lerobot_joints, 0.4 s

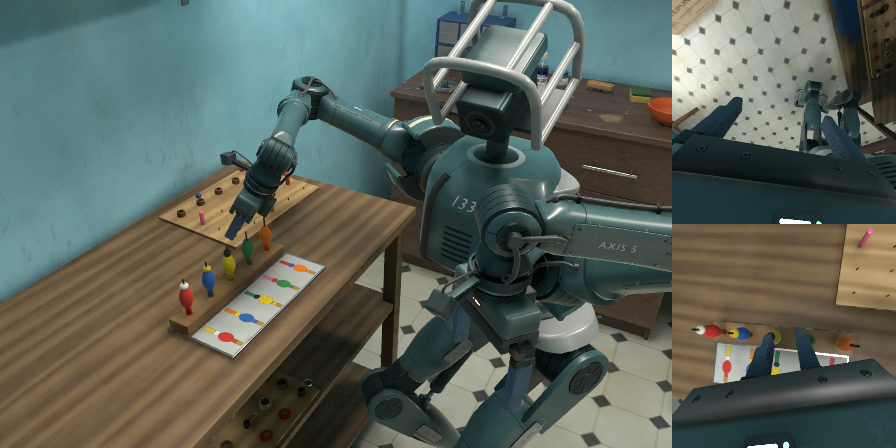R joints 112 53 -103 119 -106 92 98, 472 -257 145, 42 -27 -86, -54 -84 0, 30. L joints 25 127 1 117 133 -98 22, 270 379 281, 0 0 -100, 0 -100 0, 110. Torso joints 243. Base. Camera 611 828 822, -27 -80 -53, -94 33 -2
{"right_j1.pos": 112.2, "right_j2.pos": 52.9, "right_j3.pos": -102.8, "right_j4.pos": 119.5, "right_j5.pos": -105.9, "right_j6.pos": 91.9, "right_j7.pos": 97.6, "right_grip.pos": 27, "left_j1.pos": 24.6, "left_j2.pos": 126.5, "left_j3.pos": 1.1, "left_j4.pos": 117.1, "left_j5.pos": 133.2, "left_j6.pos": -97.8, "left_j7.pos": 22.5, "left_grip.pos": 100, "t1.pos": 243.3, "forward.pos": 0.0, "left.pos": 0.0, "turn_left.pos": 0.0}

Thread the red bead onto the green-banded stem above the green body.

{"right_j1.pos": 114.7, "right_j2.pos": 68.4, "right_j3.pos": -106.0, "right_j4.pos": 123.3, "right_j5.pos": -108.7, "right_j6.pos": 90.9, "right_j7.pos": 89.1, "right_grip.pos": 27, "left_j1.pos": 24.6, "left_j2.pos": 126.5, "left_j3.pos": 1.0, "left_j4.pos": 117.2, "left_j5.pos": 133.1, "left_j6.pos": -97.7, "left_j7.pos": 22.5, "left_grip.pos": 100, "t1.pos": 244.0, "forward.pos": -0.2, "left.pos": -0.1, "turn_left.pos": 0.0}
